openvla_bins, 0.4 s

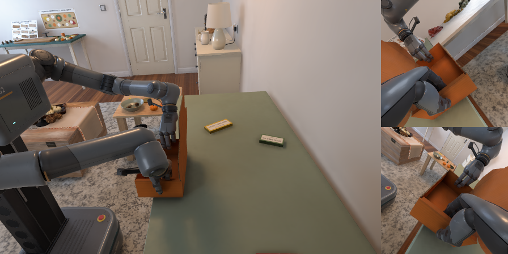R -100 197 770, 6 86 51, 3 -51 86, 13, tips 16 28 124, 24 57 124, 6 57 124, -14 43 57. L -96 74 969, 7 85 53, 4 -53 85, 5, tips 17 -37 123, 24 -58 124, 6 -58 125, -14 -43 56. Base. Camera 1406, -6 -84 -53

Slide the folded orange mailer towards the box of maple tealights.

126 130 127 130 128 129 19 128 135 128 128 131 129 128 130 129 129 126 136 128 128 128 128 128 128 0 128 128 128 128 128 128 128 128 128 128 128 128 128 128 128
